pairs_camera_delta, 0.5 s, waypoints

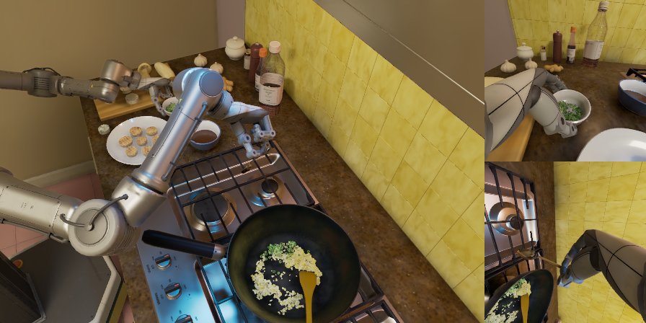R 51 -19 871, 44 89 13, 69 -42 59, 0, tips 18 40 122, 20 56 124, 7 48 71, -11 46 63. L -252 -205 1330, 51 80 31, -72 59 -36, 76, tips 11 -5 134, 26 -100 136, 6 -94 135, -11 -47 60. Camera 1814, 1 -65 -76

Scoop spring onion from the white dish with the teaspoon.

R: position x=-49 y=-81 z=+76 rotation rx=+1.5 ry=-8.0 rz=-4.4 grip=+1 thumb thumb_x=+0 thumb_y=+5 thumb_z=-2 index index_x=+1 index_y=-6 index_z=-3 middle middle_x=+0 middle_y=+0 middle_z=+0 ring ring_x=+0 ring_y=+0 ring_z=+0 | L: position x=+0 y=+0 z=+0 grip=-15 thumb thumb_x=-1 thumb_y=-15 thumb_z=+0 index index_x=-1 index_y=+6 index_z=+1 middle middle_x=-1 middle_y=+8 middle_z=-1 ring ring_x=+0 ring_y=+1 ring_z=+0
